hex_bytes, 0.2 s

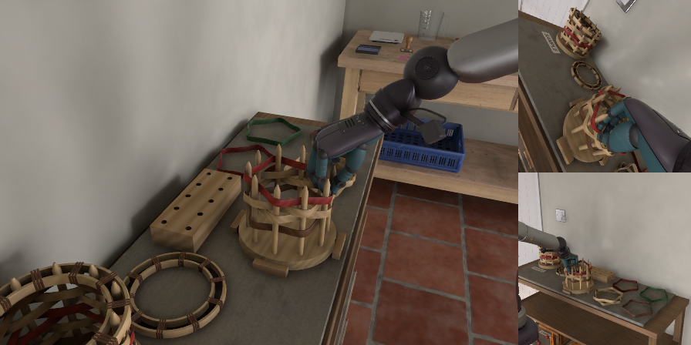R 123 386 589, -8 99 11, -99 -7 -10, 0, tips 14 40 124, 24 51 124, 6 52 124, -10 43 56, -22 42 51. Base. Camera 525, 1 52 86, 100 -1 0

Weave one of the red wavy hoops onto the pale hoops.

7C181379D7EB7FC813FFF800800800800800800800800800800800800800800800800800800
